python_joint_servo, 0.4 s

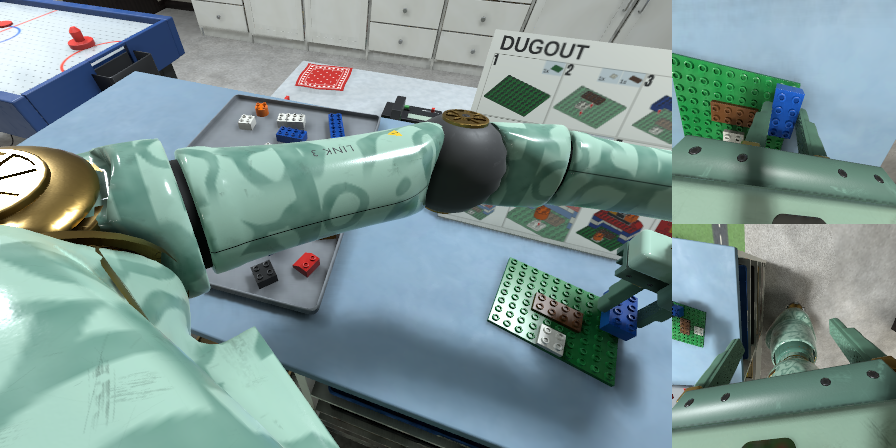R joints 158 75 -99 129 -112 148 -141, 339 -323 296, 0 0 -100, -63 -78 0, 110. L joints 97 -10 -82 48 113 -110 109, 604 -64 39, 0 0 -100, 29 -96 0, 30. Torso joints 178. Base. Head 50 51. Camera 191 58 443, 41 48 -78, 76 -65 0
right.servo_j([2.761, 1.314, -1.720, 2.247, -1.962, 2.589, -2.461])
right.gripper.move(0.110)
left.servo_j([1.701, -0.167, -1.437, 0.833, 1.972, -1.928, 1.906])
left.gripper.move(0.030)
torso.move(0.178)
base.move(0.000, 0.000, 0.000)
head.move(0.866, 0.893)

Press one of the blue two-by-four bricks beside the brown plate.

left.servo_j([1.699, -0.165, -1.437, 0.832, 1.970, -1.926, 1.902])
left.gripper.move(0.021)
